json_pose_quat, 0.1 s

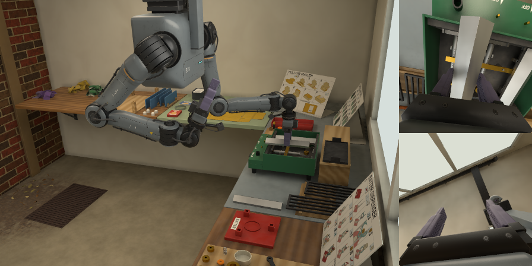R 233 -201 598, 45 2 89, -19 98 7, 94. L 416 410 161, 0 -1 -100, -2 100 -1, 55. Base. Camera 630 -1357 932, -34 86 -38, 94 35 -5
{"right": {"position": [0.233, -0.201, 0.598], "rotation": [0.968, 0.014, 0.230, 0.100], "gripper": 0.094}, "left": {"position": [0.416, 0.410, 0.161], "rotation": [0.001, -0.008, 1.000, -0.004], "gripper": 0.055}, "base": [0.000, 0.000, 0.000]}

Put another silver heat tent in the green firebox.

{"left": {"position": [0.430, 0.457, 0.160], "rotation": [0.003, -0.003, 1.000, -0.003], "gripper": 0.046}}
